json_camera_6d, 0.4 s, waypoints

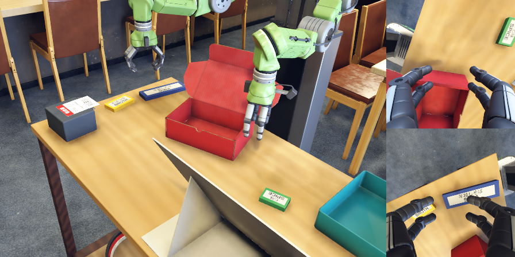R -180 -226 1339, -4 83 56, 94 -15 29, 60, tips 19 -38 138, 18 38 138, -18 37 138, -18 -37 138. L 183 -8 1037, -3 83 56, -36 51 -78, 72, tips 19 44 147, 18 -44 146, -18 -44 147, -18 45 147. Base. Camera 672, 4 -83 -56
{"right": {"position": [-0.180, -0.226, 1.339], "rotation": [-0.328, -0.539, 0.776, 0.944, -0.154, 0.292], "gripper": 0.060, "thumb": [0.019, -0.038, 0.138], "index": [0.018, 0.038, 0.138], "middle": [-0.018, 0.037, 0.138], "ring": [-0.018, -0.037, 0.138]}, "left": {"position": [0.183, -0.008, 1.037], "rotation": [0.934, 0.224, -0.278, -0.356, 0.512, -0.782], "gripper": 0.072, "thumb": [0.019, 0.044, 0.147], "index": [0.018, -0.044, 0.146], "middle": [-0.018, -0.044, 0.147], "ring": [-0.018, 0.045, 0.147]}, "base": [0.000, 0.000, 0.000]}

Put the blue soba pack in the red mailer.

{"right": {"position": [-0.180, -0.226, 1.339], "rotation": [-0.328, -0.539, 0.776, 0.944, -0.154, 0.292], "gripper": 0.125, "thumb": [0.019, -0.071, 0.147], "index": [0.018, 0.071, 0.147], "middle": [-0.018, 0.071, 0.147], "ring": [-0.018, -0.071, 0.147]}, "left": {"position": [0.184, -0.008, 1.037], "rotation": [0.934, 0.224, -0.278, -0.356, 0.511, -0.782], "gripper": 0.072, "thumb": [0.019, 0.044, 0.147], "index": [0.018, -0.044, 0.146], "middle": [-0.018, -0.044, 0.147], "ring": [-0.018, 0.045, 0.147]}, "base": [0.000, 0.000, 0.000]}
